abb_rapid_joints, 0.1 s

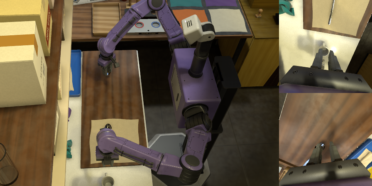R joints 154 24 15 112 -20 -60 90, 466 -236 69, 0 1 -100, 71 70 1, 28. L joints 141 62 47 99 76 111 -99, 489 358 153, 0 0 -100, -100 4 0, 22. Torso joints 742. Base. Camera 494 979 1540, -11 -58 -81, -99 10 6
T_ROB_R: MoveAbsJ [153.8,23.6,15.3,112.5,-19.8,-60.0,90.0], vmax, fine, tool0;
T_ROB_R: g_MoveTo 28.1;
T_ROB_L: MoveAbsJ [141.3,62.3,46.8,99.3,75.6,110.7,-99.5], vmax, fine, tool0;
T_ROB_L: g_MoveTo 22.4;
Set_torso [742.4];
Set_base [0.0,0.0,0.0];

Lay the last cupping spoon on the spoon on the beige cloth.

T_ROB_R: MoveAbsJ [155.5,24.2,9.1,112.5,-18.8,-58.7,96.9], vmax, fine, tool0;
T_ROB_L: MoveAbsJ [141.4,62.3,46.8,99.3,75.6,110.7,-99.5], vmax, fine, tool0;
Set_base [0.2,0.0,0.0];
